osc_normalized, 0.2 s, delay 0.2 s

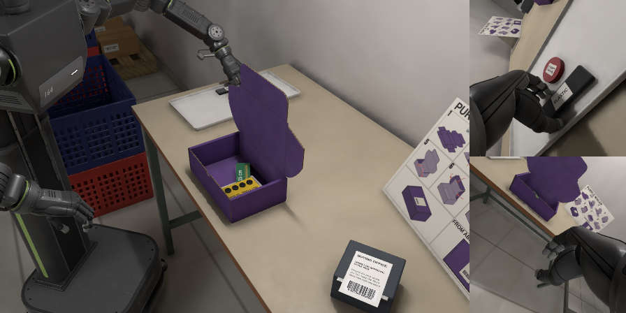R 358 -360 149, 8 5 -100, 76 64 9, 26, tips 13 20 104, 18 59 106, 4 58 105, -11 59 102, -23 61 92. L 436 543 17, 20 15 -97, -72 69 -4, 47, tips 12 -10 104, 18 -68 105, 3 -70 105, -11 -70 103, -23 -71 92. Base. Camera 882 -871 802, -25 76 -60, 96 29 -3

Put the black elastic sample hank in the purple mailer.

[0.000, 0.000, 0.000, 0.000, 0.000, 0.000, 0.35, 0.000, 0.000, 0.000, 0.000, 0.000, 0.000, 0.000, 0.000, 0.000, 0.000, 0.000, 0.000, 0.000, 0.000, 0.000, 0.000, 0.000, 0.000, 0.000, 0.000, 0.000, -0.01, -0.001, -0.021, -0.001, 0.000, 0.020, 0.000, 0.000, 0.023, 0.000, 0.000, 0.024, 0.000, 0.001, 0.025, -0.002, 0.000, 0.000, 0.000]
